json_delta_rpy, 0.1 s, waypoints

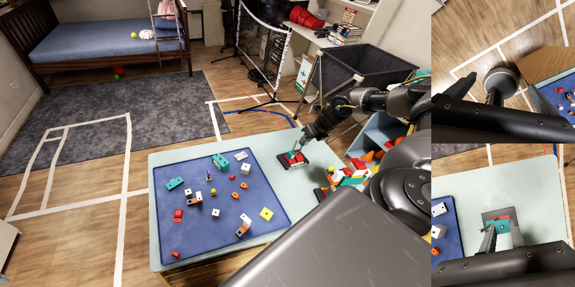R 421 -737 146, 33 -9 -94, -27 -96 0, 27. L 399 320 299, 0 -1 -100, 48 -88 1, 110. Base. Camera 117 -45 779, 58 -39 -72, -56 -83 0

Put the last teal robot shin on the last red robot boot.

{"right": {"position": {"x": 0.1, "y": -0.1, "z": -39.2}, "rotation": {"roll": -0.5, "pitch": 0.3, "yaw": -0.5}, "grip": 0.02}, "left": {"position": {"x": 1.0, "y": -0.6, "z": 0.7}}}
